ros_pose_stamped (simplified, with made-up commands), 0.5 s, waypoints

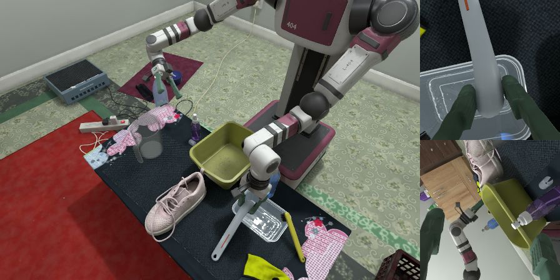R 404 -368 208, 37 85 -38, -73 1 -69, 100. L 528 144 91, 22 1 -98, 6 -100 1, 29. Camera 893 315 864, -48 -45 -76, -68 73 0
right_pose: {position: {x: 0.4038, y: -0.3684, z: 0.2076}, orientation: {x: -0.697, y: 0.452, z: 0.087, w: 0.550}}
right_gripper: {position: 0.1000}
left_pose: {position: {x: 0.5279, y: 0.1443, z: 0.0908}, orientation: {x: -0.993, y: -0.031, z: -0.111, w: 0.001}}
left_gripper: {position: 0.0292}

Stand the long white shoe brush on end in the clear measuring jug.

right_pose: {position: {x: 0.4038, y: -0.3684, z: 0.2075}, orientation: {x: -0.697, y: 0.452, z: 0.087, w: 0.550}}
left_pose: {position: {x: 0.5280, y: 0.1443, z: 0.0964}, orientation: {x: -0.993, y: -0.031, z: -0.111, w: 0.001}}
left_gripper: {position: 0.0000}
